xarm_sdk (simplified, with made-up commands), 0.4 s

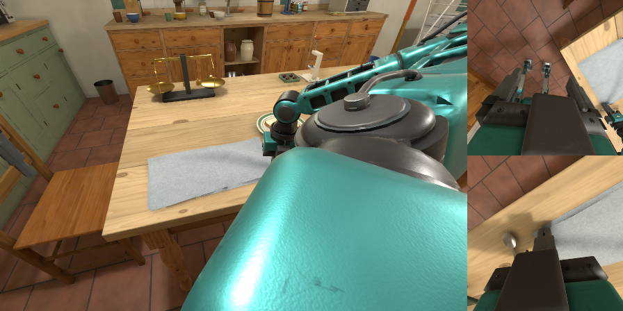R 181 -496 19, 1 0 -100, 89 46 1, 2. L 451 -42 242, 0 0 -100, 0 -100 0, 94. Camera 82 -73 447, 37 -65 -67, -87 -50 0
right.set_servo_cartesian([180.7, -495.7, 19.2, 179.6, 0.1, 117.2])
right.set_gripper_position(16)
left.set_servo_cartesian([450.7, -41.8, 242.2, 180.0, 0.0, 0.1])
left.set_gripper_position(850)

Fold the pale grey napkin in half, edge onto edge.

right.set_servo_cartesian([176.8, -491.6, 17.5, 179.6, 0.1, 117.1])
right.set_gripper_position(106)
left.set_servo_cartesian([450.7, -41.9, 242.3, 180.0, 0.0, 0.1])
